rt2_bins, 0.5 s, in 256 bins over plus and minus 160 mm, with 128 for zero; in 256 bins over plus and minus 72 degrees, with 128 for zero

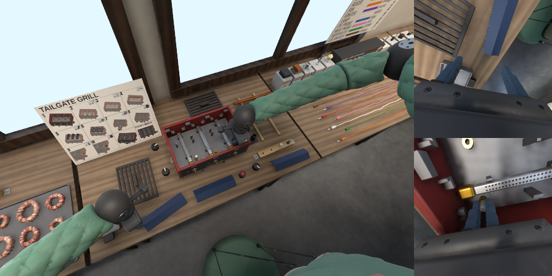R 643 -141 82, 0 0 -100, 100 -1 0, 11. L 502 360 131, 0 0 -100, -98 -21 0, 80. Base. Camera 330 186 905, 41 -23 -88, -41 -91 4

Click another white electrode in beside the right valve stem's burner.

0 128 128 123 128 128 128 254 128 128 128 128 128 128 70 128 128 128
